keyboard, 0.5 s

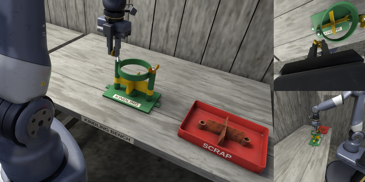R -57 349 698, 0 100 0, 88 0 -47, 19. Base. Camera 1322, 5 60 80, 100 -8 0

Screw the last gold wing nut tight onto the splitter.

> d15 w18 q2 x19
